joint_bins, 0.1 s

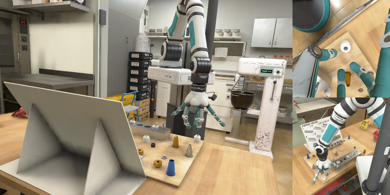R joints -70 35 116 0 28 35, 222 436 85, 0 0 -100, 82 57 0, 39, tips 0 -27 147, 113 -36 129, 16 22 147, -16 23 147, -113 -37 129. Torso joints 821. Base. Camera 830 1071 361, -48 -85 -19, -87 48 6

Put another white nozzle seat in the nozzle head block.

126 132 126 128 126 129 63 128 128 128 128 128 128 128 128 128 128 128 128 128 128 128 128 128 128 128
